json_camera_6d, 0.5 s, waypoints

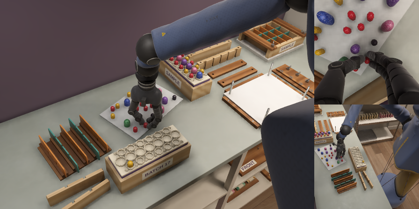R -43 63 1132, -4 72 69, 98 16 -11, 6, tips 0 -15 177, 15 9 177, -15 17 179. Camera 866, 4 -72 -69
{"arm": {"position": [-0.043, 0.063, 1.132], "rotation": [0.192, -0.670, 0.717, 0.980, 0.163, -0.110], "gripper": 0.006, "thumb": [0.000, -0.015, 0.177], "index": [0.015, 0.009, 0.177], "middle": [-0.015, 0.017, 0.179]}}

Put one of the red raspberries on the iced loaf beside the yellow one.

{"arm": {"position": [-0.041, 0.033, 1.092], "rotation": [0.209, -0.667, 0.715, 0.977, 0.176, -0.122], "gripper": 0.000, "thumb": [0.000, -0.013, 0.176], "index": [0.015, 0.010, 0.177], "middle": [-0.015, 0.013, 0.178]}}
